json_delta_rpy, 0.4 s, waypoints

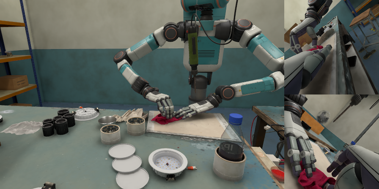R 421 -202 812, 36 38 -85, 59 61 52, 23, tips 15 28 121, 21 66 123, 4 66 124, -13 67 120, -28 67 108. L 349 -93 744, 8 -27 -96, -24 93 -28, 26, tips 56 -104 74, 26 -140 92, 5 -151 95, -18 -142 92, -40 -120 81. Camera 1183 -225 1148, -95 -12 -30, -13 99 -1

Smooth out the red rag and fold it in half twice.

{"right": {"position": {"x": -7.9, "y": -10.0, "z": 18.8}, "rotation": {"roll": -5.9, "pitch": 6.4, "yaw": -1.3}, "grip": 0.38, "thumb": {"thumb_x": -0.4, "thumb_y": -5.7, "thumb_z": 0.7}, "index": {"index_x": -0.2, "index_y": 5.7, "index_z": 0.6}, "middle": {"middle_x": 0.0, "middle_y": 6.6, "middle_z": -1.0}, "ring": {"ring_x": 0.5, "ring_y": 5.5, "ring_z": -1.1}, "little": {"little_x": -0.2, "little_y": 7.7, "little_z": -0.5}}, "left": {"position": {"x": 0.0, "y": -0.1, "z": -0.7}, "rotation": {"roll": 0.3, "pitch": 0.1, "yaw": 0.0}, "grip": 0.27, "thumb": {"thumb_x": 0.0, "thumb_y": 0.1, "thumb_z": -0.6}, "index": {"index_x": 0.6, "index_y": 0.6, "index_z": 0.4}, "middle": {"middle_x": 1.1, "middle_y": 2.7, "middle_z": 3.5}, "ring": {"ring_x": 0.1, "ring_y": 1.8, "ring_z": 2.7}, "little": {"little_x": 0.0, "little_y": 0.4, "little_z": 0.5}}}
